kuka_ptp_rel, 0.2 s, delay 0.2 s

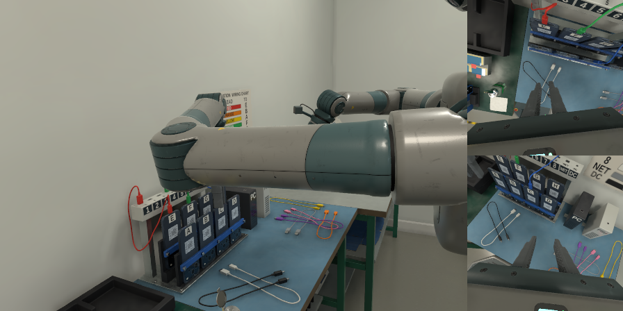R joints 88 73 -84 134 -108 71 -136, 542 -318 261, 47 17 -87, 34 -94 0, 46. L joints 87 10 -78 81 -93 100 -88, 640 -22 247, -2 -2 -100, 37 -93 1, 20. Torso joints 703. Base. Camera 151 726 566, 49 -84 -21, -87 -49 -5

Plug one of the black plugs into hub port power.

L: PTP_REL {A1 -7.48, A2 3.21, A3 2.70, A4 4.65, A5 3.45, A6 -7.02, A7 8.09}
